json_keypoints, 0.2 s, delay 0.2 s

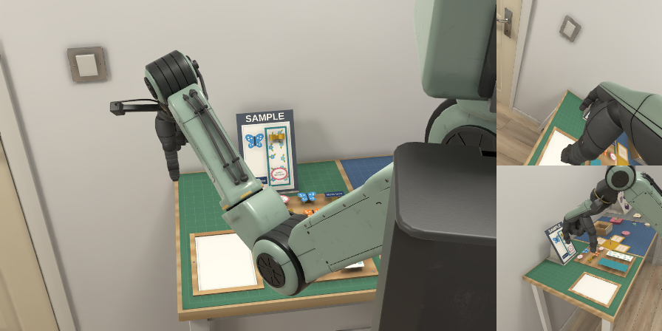R 506 485 280, 1 0 -100, 97 25 1, 60, tips 20 1 149, 20 107 150, 8 53 89, -13 48 80. Camera -413 145 891, 82 17 -55, 19 -98 -2
{"arm": {"points": [505.8, 484.9, 400.3, 467.6, 475.2, 280.1, 545.3, 495.1, 280.6], "thumb": [19.8, 0.8, 148.7], "index": [20.0, 107.3, 150.1], "middle": [7.7, 52.9, 89.4], "ring": [-13.2, 48.0, 80.2]}}

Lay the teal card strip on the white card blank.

{"arm": {"points": [518.3, 420.6, 355.3, 489.9, 401.3, 235.0, 547.3, 443.1, 235.7], "thumb": [19.8, 6.7, 148.8], "index": [20.0, 104.0, 150.0], "middle": [7.7, 52.9, 89.3], "ring": [-13.0, 47.9, 80.5]}}
